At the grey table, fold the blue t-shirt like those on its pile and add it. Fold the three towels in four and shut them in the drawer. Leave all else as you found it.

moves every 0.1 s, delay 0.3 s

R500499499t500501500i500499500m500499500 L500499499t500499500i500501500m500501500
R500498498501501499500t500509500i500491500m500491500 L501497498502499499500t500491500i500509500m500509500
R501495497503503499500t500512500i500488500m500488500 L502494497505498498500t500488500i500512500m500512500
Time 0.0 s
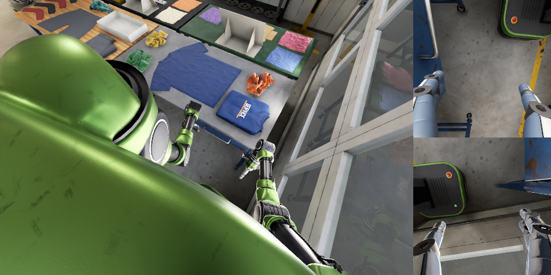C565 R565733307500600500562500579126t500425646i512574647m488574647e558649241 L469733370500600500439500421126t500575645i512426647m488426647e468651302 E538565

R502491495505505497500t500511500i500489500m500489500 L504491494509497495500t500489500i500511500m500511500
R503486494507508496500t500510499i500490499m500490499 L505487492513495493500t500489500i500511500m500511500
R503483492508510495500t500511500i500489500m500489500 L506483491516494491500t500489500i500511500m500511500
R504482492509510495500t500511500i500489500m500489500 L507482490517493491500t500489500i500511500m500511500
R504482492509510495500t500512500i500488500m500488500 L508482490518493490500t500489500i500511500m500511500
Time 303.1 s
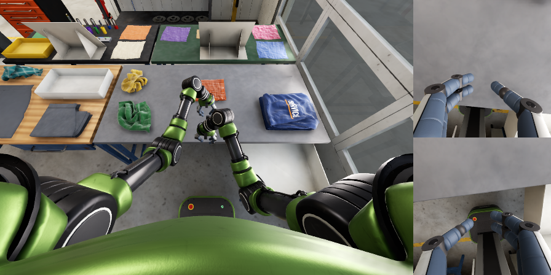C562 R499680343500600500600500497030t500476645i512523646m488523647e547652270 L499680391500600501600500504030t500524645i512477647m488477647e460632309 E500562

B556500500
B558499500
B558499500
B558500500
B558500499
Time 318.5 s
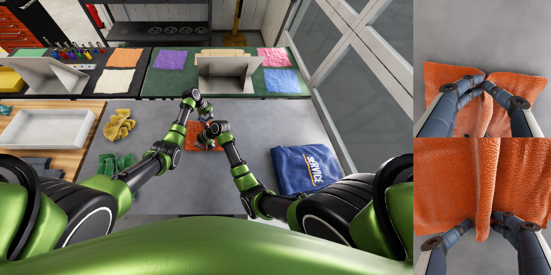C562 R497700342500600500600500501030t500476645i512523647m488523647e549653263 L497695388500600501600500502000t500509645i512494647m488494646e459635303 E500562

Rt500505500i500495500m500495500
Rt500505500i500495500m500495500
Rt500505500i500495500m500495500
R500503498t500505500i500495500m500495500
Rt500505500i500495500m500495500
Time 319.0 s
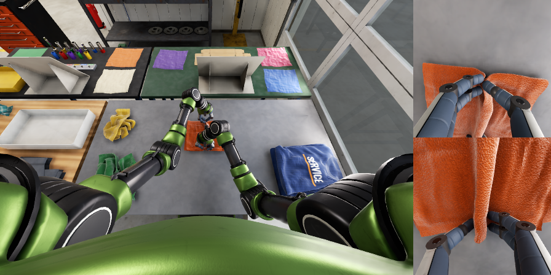C562 R497700342500600500600500501018t500482645i512517646m488517647e549653263 L497695388500600501600500502000t500509645i512494647m488494646e459635303 E500562

Rt500505500i500495500m500495500
R500502498t500501500i500494500m500494500
Rm500494499
Ri500493499m500493499
Ri500493499m500493499
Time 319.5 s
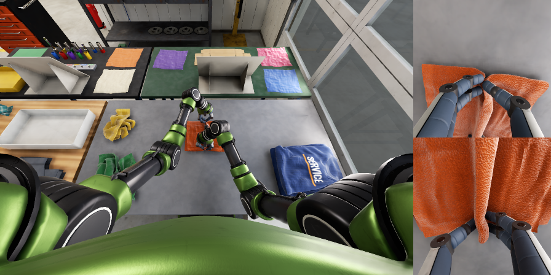C562 R497700342500600500600500501009t500486646i512513647m488512647e549653263 L497695388500600501600500502000t500509645i512494647m488494646e459635303 E500562

Ri500493499m500493499
Ri500496499m500493499
Rt500507497i500494497m500494497
Rt500517493i500487494m500487494
Rt500526487i500481490m500481490
Rt500527486i500480490m500479489
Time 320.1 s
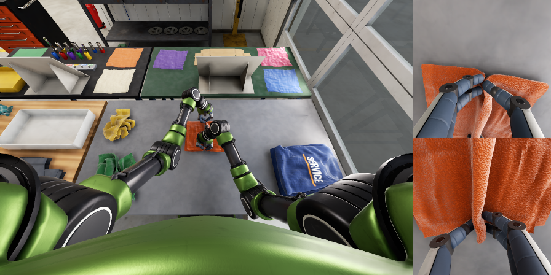C562 R497700342500600500600500501006t500485646i512507647m488507648e549653263 L497695388500600501600500502000t500509645i512494647m488494646e459635303 E500562

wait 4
R500503499
hold
hold
R500502498
hold
hold
hold
R500503498
hold
hold
hold
R500502499
hold
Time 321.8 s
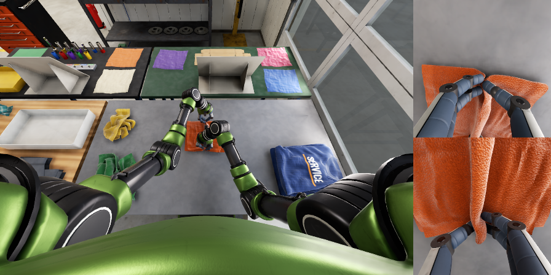C562 R497700342500600500600500501001t500488645i512506646m488506647e549653263 L497695388500600501600500502000t500509645i512494647m488494646e459635303 E500562

R500503498
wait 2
R500500498 L500497499
R500497498 L500494499
R500492497 L500490500
R500488497500501500500 L500487499
R500485497 L500484499
R500484497 L500484499
R500486497 L500486500499500499500
R500489498 L500489500
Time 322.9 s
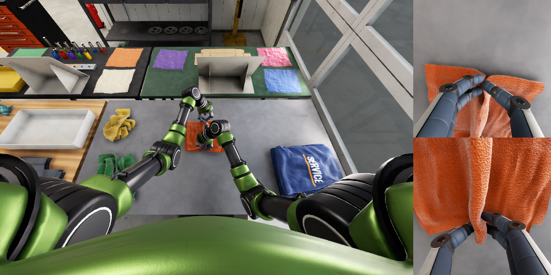C562 R498698341500600500600500501000t500488645i512506646m488505647e549653262 L497692388500600501600500502000t500509645i512494647m488494646e459635303 E500562

R500493499
hold
hold
hold
R500501499 L499502499
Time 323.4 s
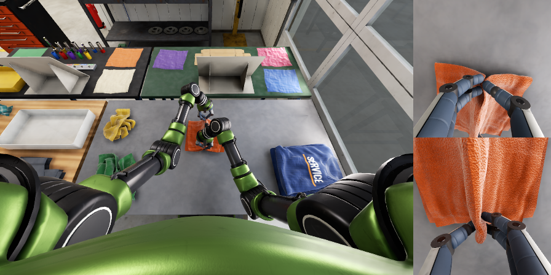C562 R498693341500600500600500500000t500488645i512506646m488505647e549653263 L497687388501600500600499502000t500509645i512494647m488494646e459634304 E500562

R500504499 L499505499
R500507499 L499510498
R500509500 L500514498501500501500
R499510500 L500516498
R500511500 L500516498
R500509500 L500514498
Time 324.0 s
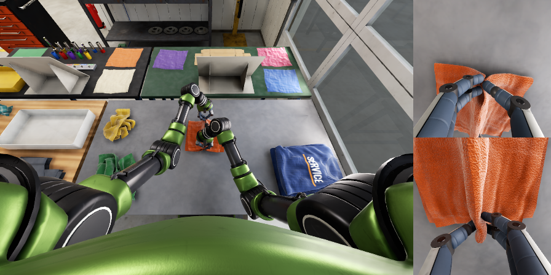C562 R498694341500600500600500500000t500488645i512506646m488505647e549653262 L497690388501600500600499502000t500509645i512494647m488494646e459634303 E500562

R500507500 L500510498
L500506499
hold
Li500521489
R500500499
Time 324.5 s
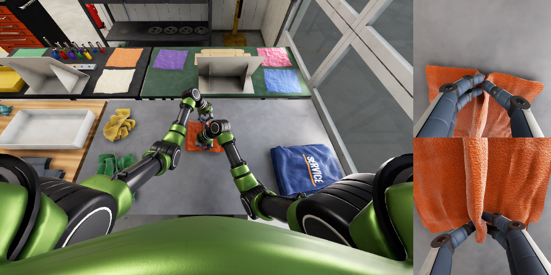C562 R497698341500600500600500500000t500488645i512506646m488505647e549653262 L497696388500600500600500502000t500509645i512494647m488494646e459635303 E500562

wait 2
R500500499
R500501499
hold
R500501499
hold
R500501499
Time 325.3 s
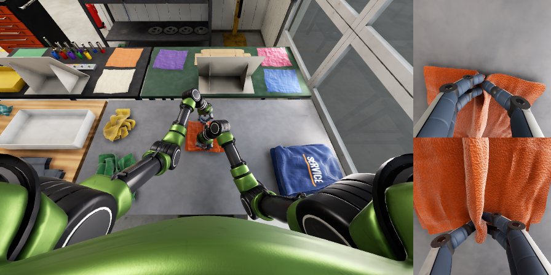C562 R497699341500600500600500500000t500488645i512506646m488505647e549653262 L497696388500600500600500502000t500509645i512494647m488494646e459635303 E500562

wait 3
Rt500519490i500486493m500486492
Rt500497499i500508500m500508500
Rt500471502i500531502m500534501
Rt500463501i500538501m500541500
Rt500465500i500534500m500537499
Rt500477498i500529497m500525498
Rt500485498i500521496m500514498
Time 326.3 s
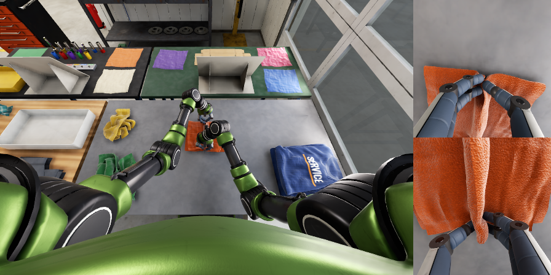C562 R497699341500600500600500500028t500476646i512520648m488521648e549653262 L497696388500600500600500502000t500509645i512494647m488494646e459635303 E500562

Rt500496500i500515497m500504500
R500500499t500502500i500501500m500499500
R500501499t500506501i500493502m500496501
R500502499t500510501i500488502m500493501
R500502499t500514500i500486501m500490500
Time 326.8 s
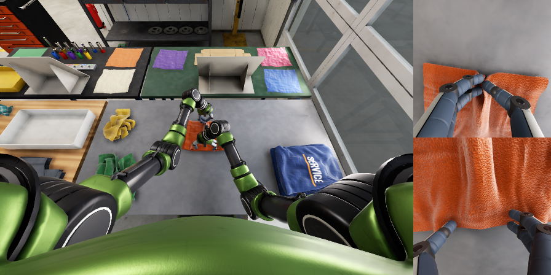C562 R497699341500600500600500500092t500445645i512557645m488552646e549653262 L497696388500600500600500502000t500509645i512494647m488494646e459635303 E500562

R500502499t500511500
R500502499i500492500m500494500
Rt500504500i500493500m500494500
hold
hold
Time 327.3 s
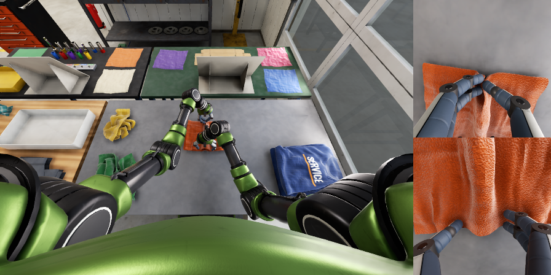C562 R497700341500600500600500500066t500459645i512543646m488542646e549653262 L497696388500600500600500502000t500509645i512494647m488494646e459635303 E500562

R500502499
Ri500497500
hold
R500501499i500498500
hold
hold
R500502499
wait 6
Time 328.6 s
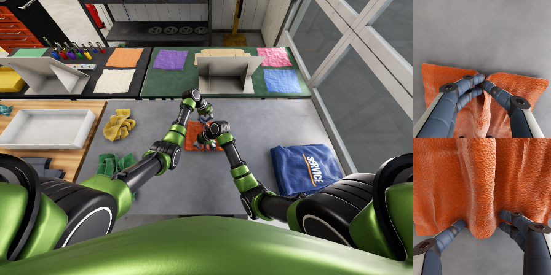C562 R497700341500600500600500500060t500461646i512538646m488538646e549653262 L497696388500600500600500502000t500509645i512494647m488494646e459635303 E500562

Rt500500501
R500501499
hold
R500502499
Rt500500499
hold
hold
R500501499
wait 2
R499493500
R499487500500500501500
R498482501
R499480500
R499485500t500492500i500508500m500508500
Rt500489500i500512500m500512500
hold
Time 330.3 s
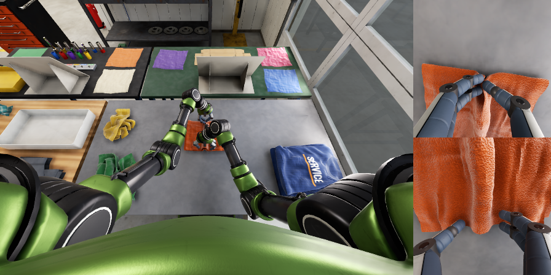C562 R497696341499600500600501500059t500461645i512537646m488537646e549653263 L497696388500600500600500502000t500509645i512494647m488494646e459635303 E500562

hold
hold
hold
Rt500510500i500491500m500491500
Rt500513500i500488500m500488500
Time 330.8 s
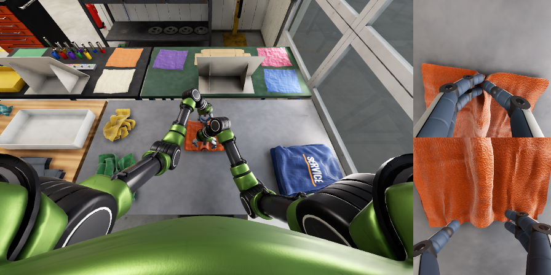C562 R497694342499600500600501500081t500451645i512549646m488549647e549653263 L497696388500600500600500502000t500509645i512494647m488494646e459635303 E500562

Rt500513500i500488500m500488500
Rt500512500i500488500m500488500
Rt500512500i500488500m500488500
Rt500512500i500488500m500488500
Rt500512500i500488500m500488500
Rt500502500i500498500m500498500
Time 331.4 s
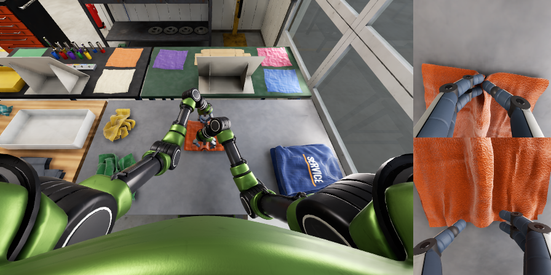C562 R497694342499600500600501500052t500466645i512535647m488535647e549653263 L497696388500600500600500502000t500509645i512494647m488494646e459635303 E500562

Rt500510497i500492498m500492498
Rt500501500i500498500m500498500
Rt500509497i500492498m500492498
Rt500499502i500499501m500499501
Rt500503500i500497500m500497500
